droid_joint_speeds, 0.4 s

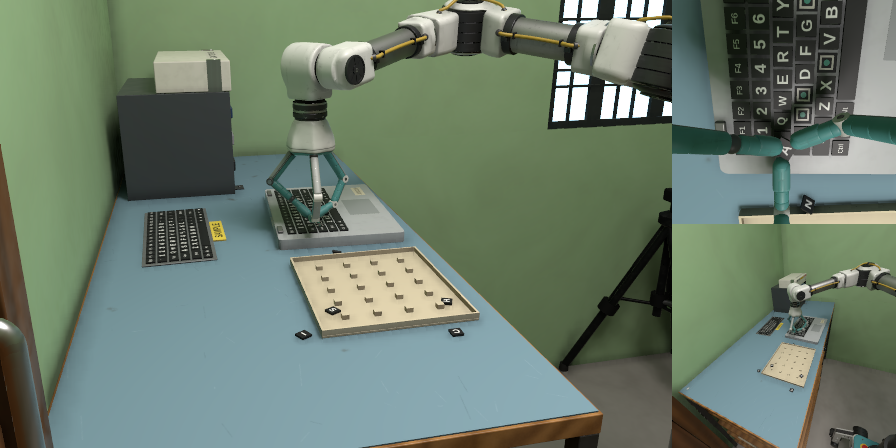R joints 111 57 -112 97 97 -80 -111, 617 -370 21, 0 0 -100, -86 51 0, 12, tips 0 -8 166, 13 5 168, -13 5 168. Torso joints 283. Base. Camera 796 733 415, -19 -93 -33, -98 20 0

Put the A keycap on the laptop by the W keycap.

[-0.05, 0.11, -0.01, 0.07, -0.07, 0.02, -0.87, 1.00, 0.000, 0.000, 0.000, 0.000, 0.000, 0.000, 0.000, 0.000, 0.000, 0.005, 0.000, 0.000, 0.000]
